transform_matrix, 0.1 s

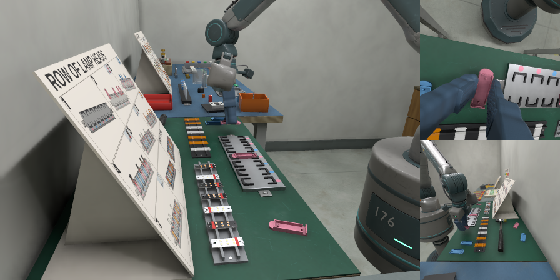R 365 -419 44, -4 25 -97, 39 90 22, 20. Base. Camera 783 357 310, -39 -85 -35, -91 40 2
matrix: -0.921 0.387 -0.041 0.365 0.365 0.896 0.252 -0.419 0.134 0.217 -0.967 0.044; gripper: 0.020
base: 0.000 0.000 0.000

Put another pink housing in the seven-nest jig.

matrix: -0.687 0.725 0.055 0.366 0.713 0.657 0.245 -0.411 0.142 0.208 -0.968 0.053; gripper: 0.018
